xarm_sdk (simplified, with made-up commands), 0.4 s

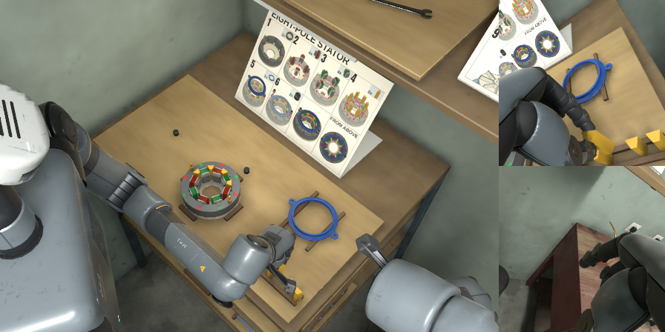R 555 -244 494, 0 0 -100, 100 0 0, 71, tips 17 -13 122, 29 105 124, 6 44 75, -13 40 67. L 449 56 131, 0 -1 -100, -74 -67 1, 0, tips 15 -34 123, 24 -56 125, 6 -44 66, -13 -41 58. Base. Camera 241 -393 1200, 17 55 -82, 95 -31 -1
right.set_servo_cartesian([554.6, -243.6, 494.3, -179.9, -0.1, 90.0])
right.set_gripper_position(628)
right.move_thumb(16.8, -13.0, 121.8)
right.move_index(29.0, 104.9, 123.5)
right.move_middle(5.6, 44.1, 75.4)
right.move_ring(-13.1, 39.8, 67.3)
left.set_servo_cartesian([449.3, 56.3, 131.0, 179.4, -0.4, -47.8])
left.set_gripper_position(0)
left.move_thumb(15.5, -34.1, 123.2)
left.move_index(24.3, -56.0, 125.1)
left.move_middle(5.6, -44.2, 66.3)
left.move_ring(-13.4, -41.4, 58.1)
base.move(0.0, 0.0, 0.0)

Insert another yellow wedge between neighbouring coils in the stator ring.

right.set_servo_cartesian([554.6, -243.1, 494.5, -180.0, 0.0, 90.0])
right.move_thumb(16.8, -12.7, 121.9)
right.move_index(29.1, 104.9, 123.5)
right.move_middle(5.6, 44.1, 75.3)
right.move_ring(-13.1, 39.7, 67.6)
left.set_servo_cartesian([440.4, 81.5, 137.4, 179.3, -0.5, -84.1])
left.set_gripper_position(1)
left.move_thumb(18.5, -46.6, 118.7)
left.move_index(23.3, -42.0, 119.1)
left.move_middle(5.6, -45.2, 63.6)
left.move_ring(-13.4, -42.6, 56.6)
